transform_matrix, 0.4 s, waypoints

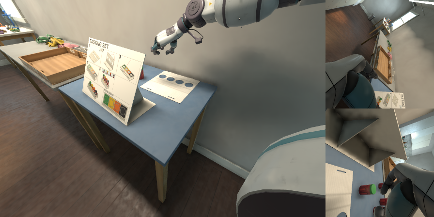R 794 -511 185, 57 -22 -79, 42 91 5, 19, tips 24 30 134, 26 83 134, 8 55 92. L 615 289 417, 34 -94 -10, -88 -35 33, 59, tips 22 -9 153, 22 -122 155, 8 -55 93. Base. Head -40 42. Camera 244 -54 408, 57 -48 -67, -64 -77 0
right matrix: -0.708 0.419 0.569 0.794 0.358 0.907 -0.223 -0.511 -0.609 0.046 -0.792 0.185; gripper: 0.019; thumb: 0.024 0.030 0.134; index: 0.026 0.083 0.134; middle: 0.008 0.055 0.092
left matrix: 0.343 -0.877 0.337 0.615 0.021 -0.352 -0.936 0.289 0.939 0.328 -0.103 0.417; gripper: 0.059; thumb: 0.022 -0.009 0.153; index: 0.022 -0.122 0.155; middle: 0.008 -0.055 0.093
base: 0.000 0.000 0.000
head: -0.699 0.735

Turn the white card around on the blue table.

right matrix: -0.668 0.621 0.410 0.800 0.585 0.779 -0.226 -0.529 -0.460 0.089 -0.884 0.152; gripper: 0.007; thumb: 0.025 0.040 0.131; index: 0.028 0.074 0.132; middle: 0.009 0.054 0.090
left matrix: 0.308 -0.948 0.085 0.588 0.071 -0.066 -0.995 0.246 0.949 0.312 0.047 0.423; gripper: 0.055; thumb: 0.021 -0.014 0.153; index: 0.021 -0.124 0.155
